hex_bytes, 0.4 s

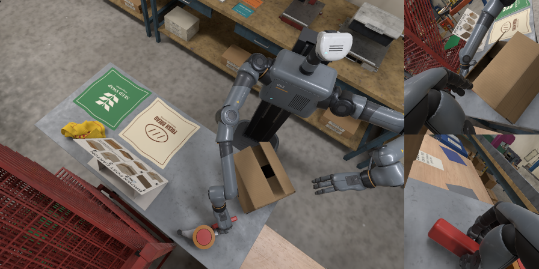R 195 1264 92, 4 99 -10, 32 -10 -94, 16, tips 17 28 123, 25 60 125, 6 61 124, -14 62 121. L 581 928 221, 0 100 1, 100 0 6, 96, tips 17 13 122, 29 -106 123, 6 -107 125, -18 -107 121. Base. Camera 1299, 6 91 42, 100 -7 0

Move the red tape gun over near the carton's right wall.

7BA6F27E480480C78EFC3800800800800800800800800800800800800800800800800800800000800800800800800800800800800800800800800800800
